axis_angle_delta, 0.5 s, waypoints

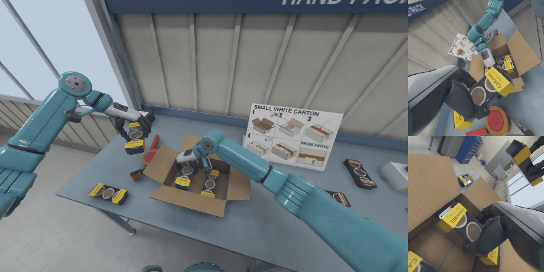R 468 75 100, 1 0 -100, 25 97 0, 52, tips 15 12 124, 21 79 125, 4 79 125. L 512 257 272, 0 0 -100, -26 97 0, 52, tips 15 -12 124, 20 -78 125, 4 -79 125. Base. Head 0 42. Camera 122 0 619, 74 0 -67, 0 -100 0

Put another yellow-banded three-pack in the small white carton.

right position: 0.0 0.0 -6.4; rotation: 0.46 -0.86 -0.24 0.1; gripper: 3.7; thumb: 0.3 3.6 -0.9; index: 0.0 -2.4 -0.5; middle: 0.0 -1.4 -0.3
left position: 0.0 0.0 0.0; gripper: 3.7; thumb: 0.0 -3.2 -0.7; index: 0.0 2.1 -0.5; middle: 0.0 1.1 -0.3
base: 0.0 0.0 0.0
